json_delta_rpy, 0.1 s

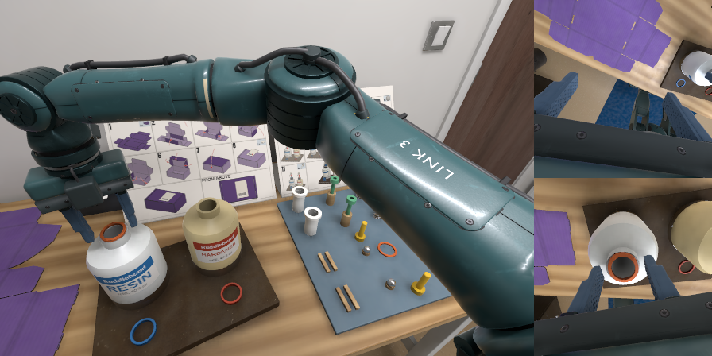R 453 129 190, -1 0 -100, 22 -98 0, 53. L 412 442 423, 0 0 -100, 16 -99 0, 110. Base. Head -19 36. Camera 112 -28 489, 76 -26 -59, -32 -95 0

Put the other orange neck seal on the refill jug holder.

{"right": {"position": {"x": -0.5, "y": -1.4, "z": 5.0}}}
